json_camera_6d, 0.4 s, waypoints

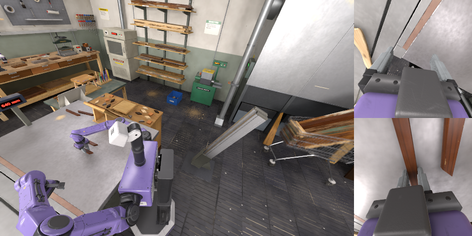R -827 294 1156, -9 76 64, 39 -56 73, 25. L -688 449 712, -9 77 64, -1 -64 77, 94. Base. Camera 1115, 10 -77 -64
{"right": {"position": [-0.827, 0.294, 1.156], "rotation": [-0.917, -0.316, 0.246, 0.389, -0.564, 0.728], "gripper": 0.025}, "left": {"position": [-0.688, 0.449, 0.712], "rotation": [-0.995, -0.067, -0.067, -0.008, -0.640, 0.768], "gripper": 0.094}, "base": [0.000, 0.000, 0.000]}

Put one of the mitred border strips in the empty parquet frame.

{"right": {"position": [-0.722, 0.301, 1.036], "rotation": [-0.907, -0.332, 0.259, 0.409, -0.551, 0.728], "gripper": 0.015}, "left": {"position": [-0.688, 0.449, 0.712], "rotation": [-0.995, -0.068, -0.067, -0.008, -0.640, 0.768], "gripper": 0.094}, "base": [0.000, 0.000, 0.000]}
